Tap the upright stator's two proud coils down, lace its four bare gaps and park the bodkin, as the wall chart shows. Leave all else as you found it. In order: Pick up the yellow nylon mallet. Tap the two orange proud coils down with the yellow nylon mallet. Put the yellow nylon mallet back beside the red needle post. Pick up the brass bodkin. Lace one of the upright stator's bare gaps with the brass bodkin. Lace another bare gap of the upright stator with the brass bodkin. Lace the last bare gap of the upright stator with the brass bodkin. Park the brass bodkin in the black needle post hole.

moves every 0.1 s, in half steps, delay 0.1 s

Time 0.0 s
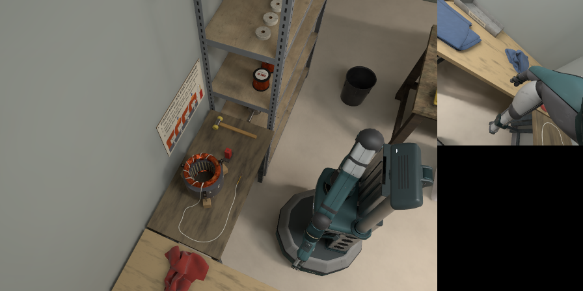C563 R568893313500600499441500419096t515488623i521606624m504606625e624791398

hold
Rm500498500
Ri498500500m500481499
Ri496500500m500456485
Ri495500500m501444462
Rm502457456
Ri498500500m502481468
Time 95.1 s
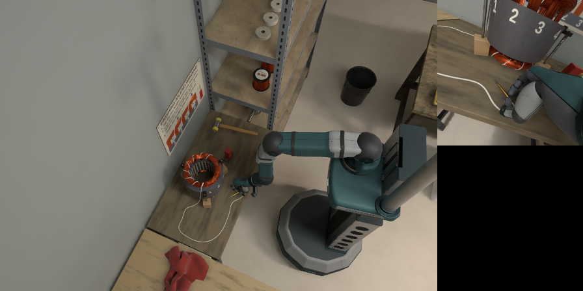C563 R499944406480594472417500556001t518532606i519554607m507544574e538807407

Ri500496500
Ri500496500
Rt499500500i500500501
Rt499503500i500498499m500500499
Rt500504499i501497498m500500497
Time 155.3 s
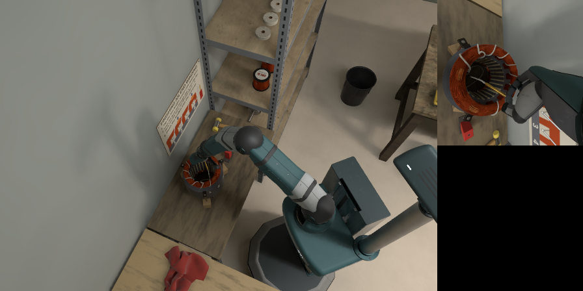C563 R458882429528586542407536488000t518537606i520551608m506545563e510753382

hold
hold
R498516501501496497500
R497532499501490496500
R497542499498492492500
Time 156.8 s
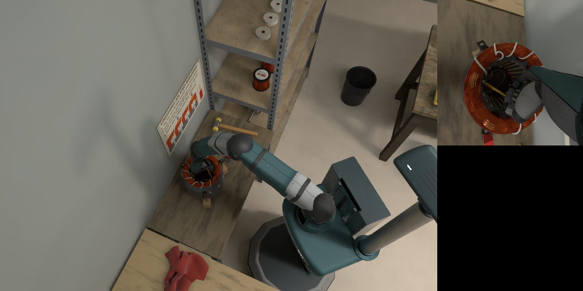C563 R461899424551582524421556476000t518537606i520551608m506545563e503773387

R518522471478504471500
R517518474482504476500
R514516479487504481500
R511512482489504485500
R510512484491502484500
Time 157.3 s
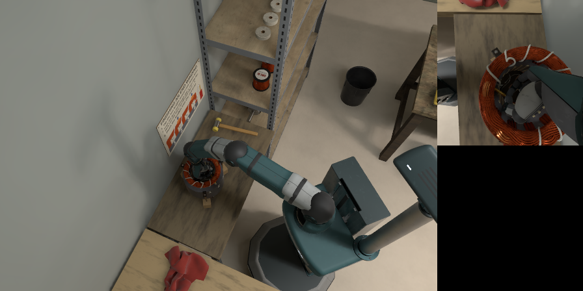C563 R466904417569571510434568468000t518537606i520551608m506545563e500787387

R507508489492502490500
hold
hold
R500498500500500500500
hold
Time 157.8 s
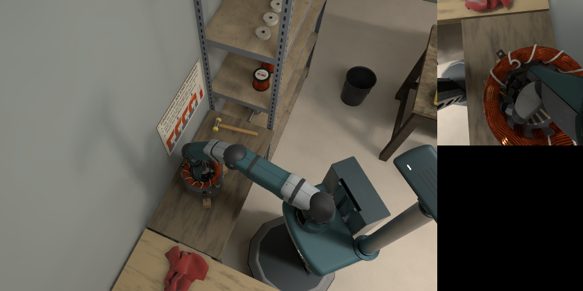C563 R468906415575566506439571465000t518537606i520551608m506545563e499792387

R500500500t501502499i500497498
R500502500t500499500i500499500
Rt500498500i500502500
Rt500496500i500505500
Rt500493501i499511500m500499503
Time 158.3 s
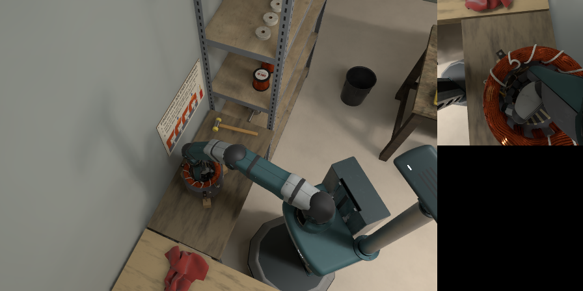C563 R468906415575566506439571465000t518536606i520551608m506545563e499793387

Rt500497500m500499506
Ri499506500m500499507
Rt500501500m500500506
Ri499500500m500500505
R500500500
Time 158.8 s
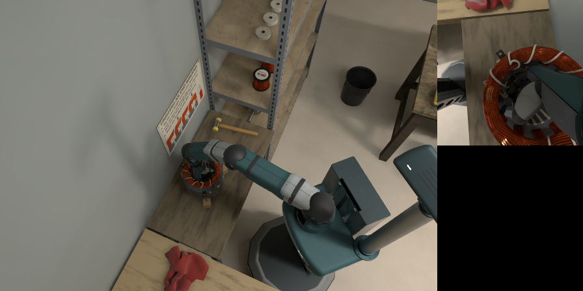C563 R468906415575566506439571465005t518532606i519561608m506543570e499793387

R497502499m500500502
hold
hold
R500500500
R497500505
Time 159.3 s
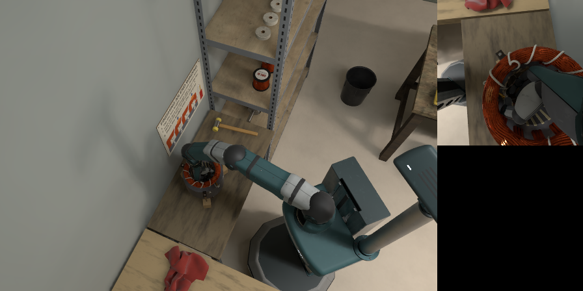C563 R467906414575566506439571465004t518533607i518561608m506543574e499793386

R494500513502504499500
R490500520502506499500
R487500525
R488506523
R492512515501500502500
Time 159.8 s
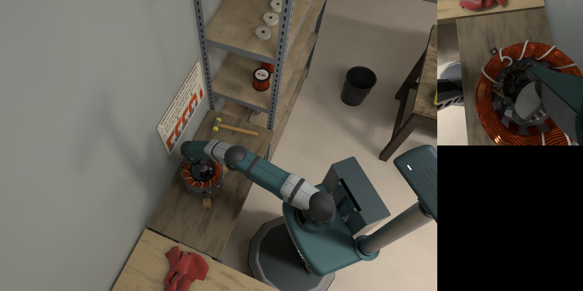C563 R465906418575566504438572467004t518533607i518561608m506543574e500797387

R496514508
R499508503500500500500
hold
hold
hold
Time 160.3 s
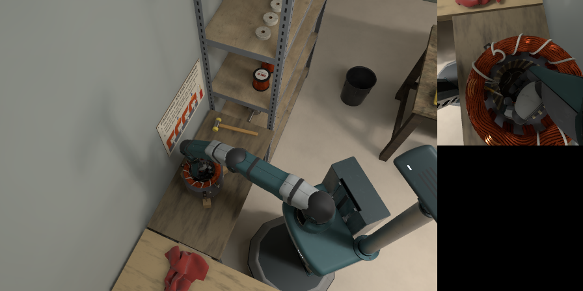C563 R464908420575566504438571467004t518533607i518561608m506543574e501803388

hold
R497502497506500506500
R494502496510502511500
R496500495507504508500
R501500496503504501500
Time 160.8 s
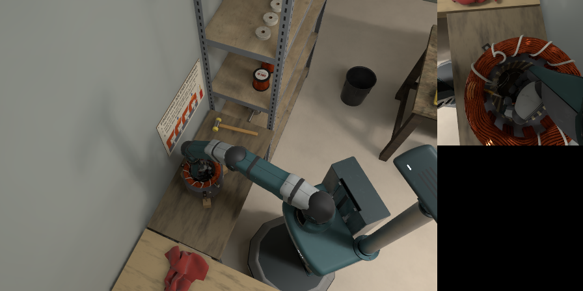C563 R464909420571570506434570471004t518533607i518561608m506543574e500798388

R504502494499504496500
R507502489498506494500
R508500487499506496500
R508500487499506496500
R507500489499504496500
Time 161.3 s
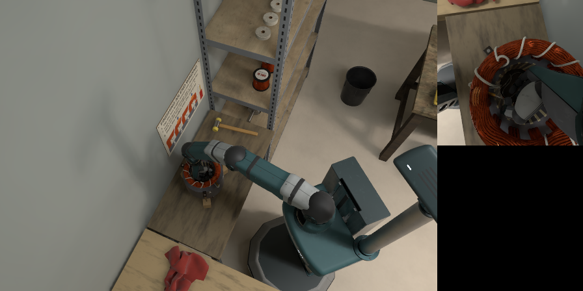C563 R465909417573568502435571473004t518533607i518561608m506543574e500797387

R507500489499504496500
R506500487499506496500
R508500487498506494500
hold
hold
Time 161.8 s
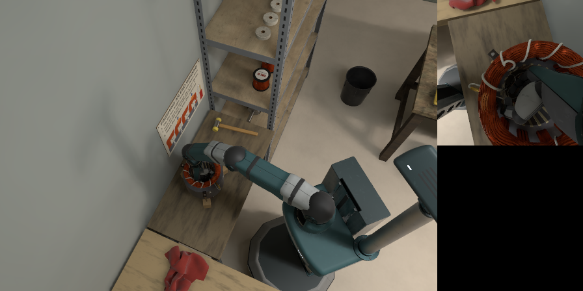C563 R467909414576565498437574475004t518533607i518561608m506543574e499796387

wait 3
R502500499
hold
R502500499
hold
hold
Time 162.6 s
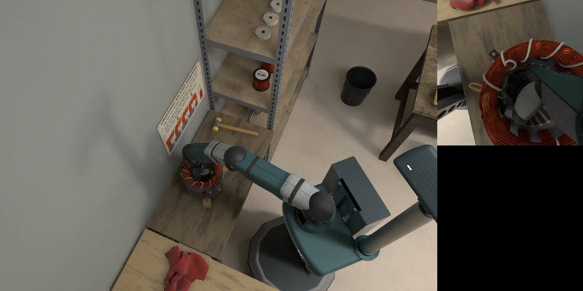C563 R467909414576565498437574475004t518533607i518561608m506543574e500796387

hold
R492470513t500496500i500503500
R483440526500502500500
R485418526503508501500
R495414512506518500500
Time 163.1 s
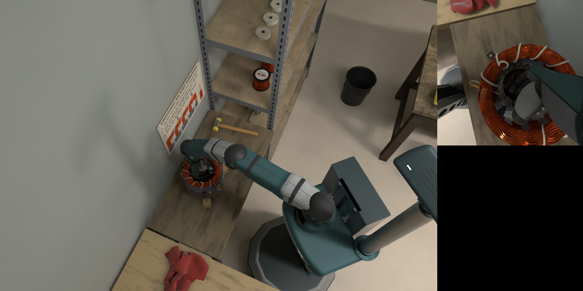C563 R465901417576565497437574476009t518530606i518564608m506543574e500794387

R501412502513544500500
R506420498521568500500
R504438494523582501500
R501456491521586501500
R497468484520588504500
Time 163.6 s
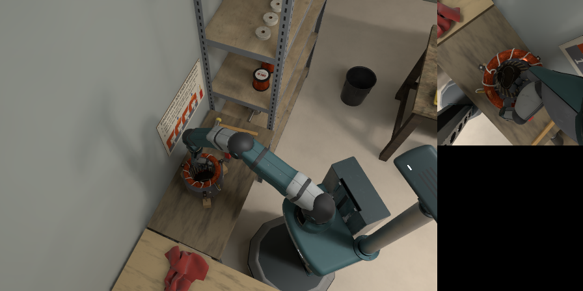C563 R465882416567568470435573521010t518529607i518564608m506543574e504771387

R496472480521590508500
R498476475520592510500
R500482475517592513500
R504490473513592515500
R512498471513592519500
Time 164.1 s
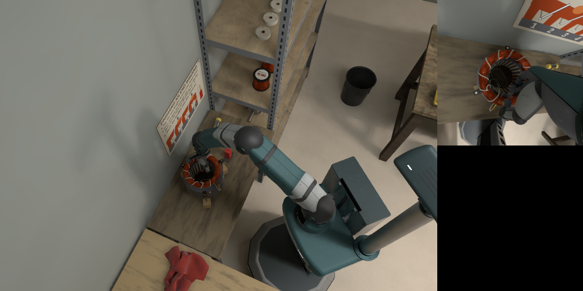C563 R463876410523580444470561574010t518529607i518564608m506543574e510754383

R532506462510594524500
R552514452509596529500
R569522446504596532500
R575530446500592534500
R569538452496588533500
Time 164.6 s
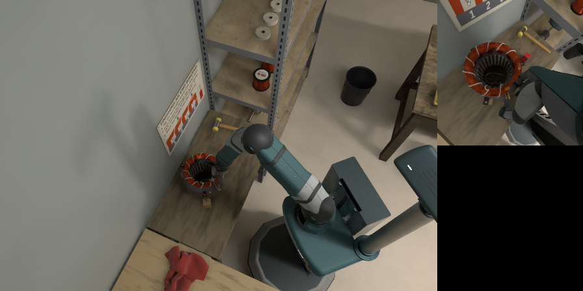C563 R472880399458580457525555580010t518529607i518564608m506543574e516741377

R557544462491580530500
R536552476487570523500
R517560488485562518500
R503576501485552513500
R498586507486544509500
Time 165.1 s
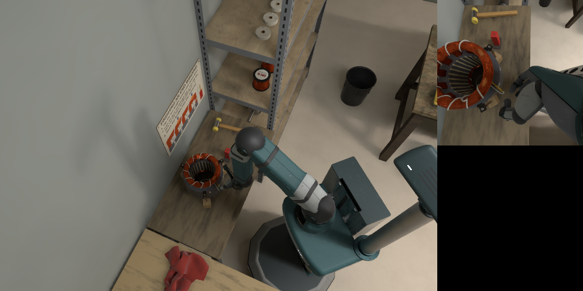C563 R481892393425565490554570547010t518529607i518564608m506543574e511749379

R497560505491526505500
hold
R503500501
hold
R501500502
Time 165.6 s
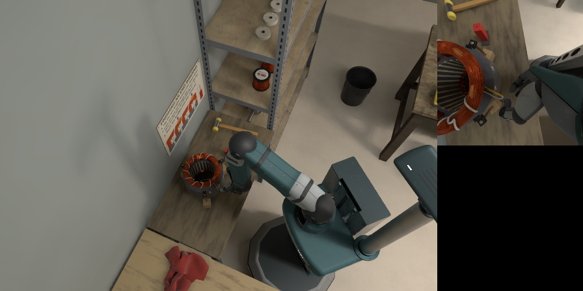C563 R481902394422562499558574535010t518529607i518564608m506543574e505761382

hold
hold
R499500503
hold
hold
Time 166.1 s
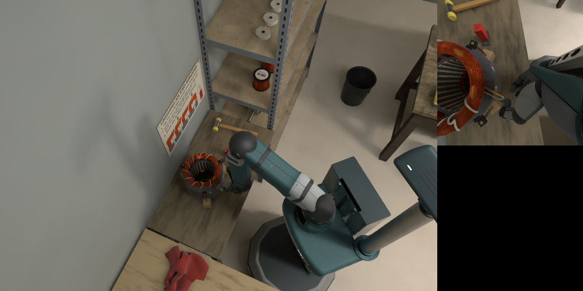C563 R480902395422562499558574535010t518529607i518564608m506543574e505761382

hold
R495504510499498496500
R490508520498496492500
R486510521498496492500
R484512516499496496500
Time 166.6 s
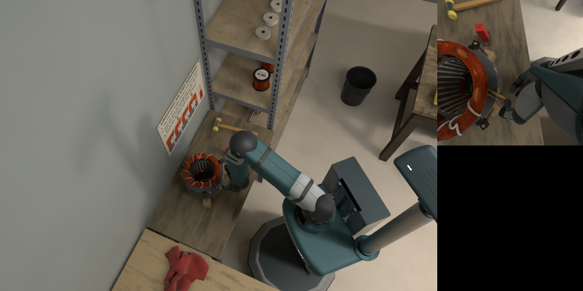C563 R479903397424565497560572535010t518529607i518564608m506543574e506761383

R482516508
R482516502
R489510499
hold
R500500500
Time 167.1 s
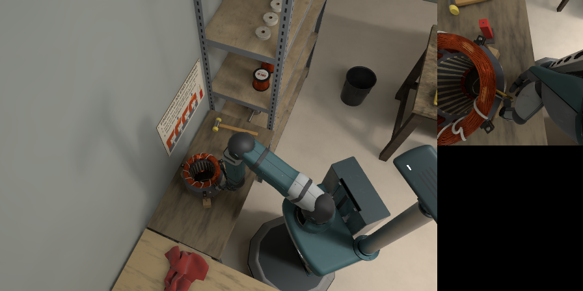C563 R475906399424565495560572536010t518529607i518564608m506543574e504764383

hold
Rt500505500i500495500
hold
Ri501495500
Ri501495500
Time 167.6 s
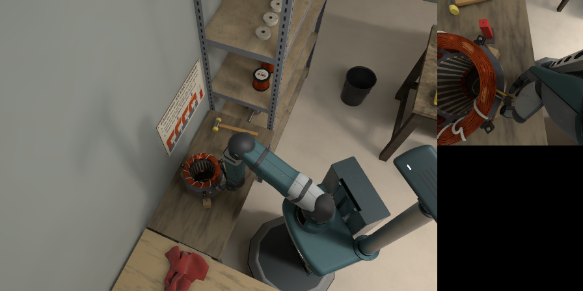C563 R475906399424565495560572536004t518533607i518560608m506543574e504764383

Rt500502500i501495500
Ri500495500
Rt500503500i500495500
Rt500503500i500495500
Rt500499499i500499499
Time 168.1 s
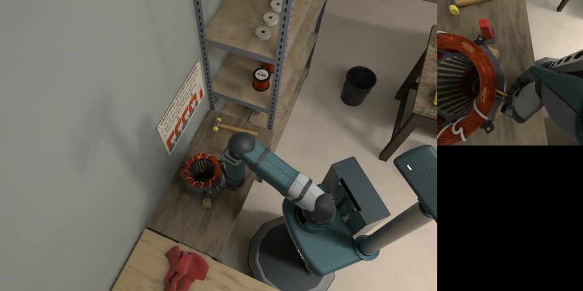C563 R475906399424565495560572536000t518536607i519554609m506543574e504764383

Rt500501498i501498498
Rt500503497i501496497m500500497
Rt501505497
Ri500496498m500500497
Rm500500497
